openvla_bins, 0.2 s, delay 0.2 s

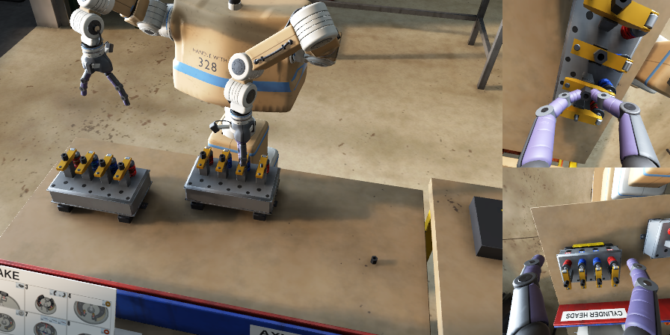R -440 -214 1461, -1 73 68, 94 23 -24, 126, tips 0 -74 146, 0 74 147. L -28 -26 1439, 0 73 68, -14 -67 73, 9, tips 0 13 145, 0 -13 146. Base. Camera 1142, 1 -73 -68

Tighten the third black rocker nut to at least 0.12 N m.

128 128 128 128 128 128 255 128 128 128 128 128 128 128 128 128 128 80 85 39 128 130 128 128 127 128 128 128 128
